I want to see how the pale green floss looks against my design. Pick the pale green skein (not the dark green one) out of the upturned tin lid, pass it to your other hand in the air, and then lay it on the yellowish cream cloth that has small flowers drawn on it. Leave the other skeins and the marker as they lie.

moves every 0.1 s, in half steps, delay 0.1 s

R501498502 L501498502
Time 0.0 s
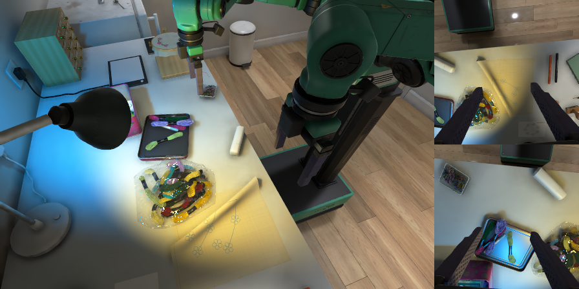C552 R482618404500600500533500405080e521568467 L535595312500600500533500406080e609540316

R501504502 L501504502
R503518500e500520497 L502518503e497518500
R501534502e499536498 L504534502e497536500
R501546502e499546498 L501546502e497544500
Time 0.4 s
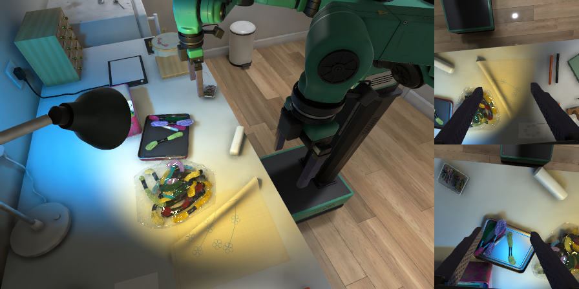C552 R482621404500600500533500405080e521569467 L535598312500600500533500406080e609541316

R501546502e499544498 L500546500e496542501
R501544502e500544500 L501544502e496542501
R502536503e500540497 L502536503e497540502
R504522502e500532497 L504522502e497534502
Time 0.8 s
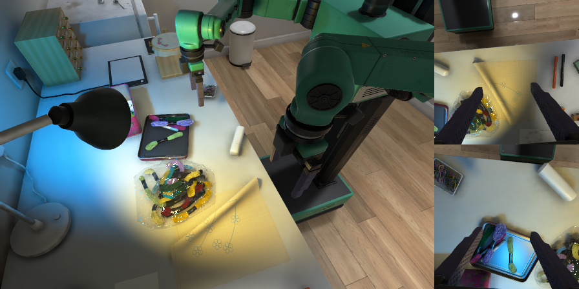C552 R482632404500600500533500405080e521581467 L535610312500600500533500406080e609553315

hold
hold
R501498502
hold
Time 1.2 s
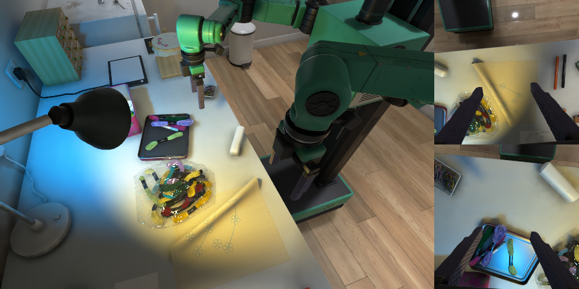C552 R482633404500600500533500405080e521583467 L535610312500600500533500406080e610555316

hold
R483506490497498507460
R462514478495496513500
R440522464491494519500
R427528456490492524500
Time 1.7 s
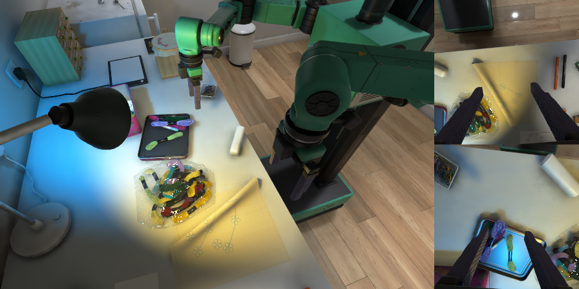C552 R477635401494600498535500406040e521584463 L535610312500600500533500406080e609555316

R420534454488492528500
R423536454488492528500
R432544460490492524500
R441554466492494520500
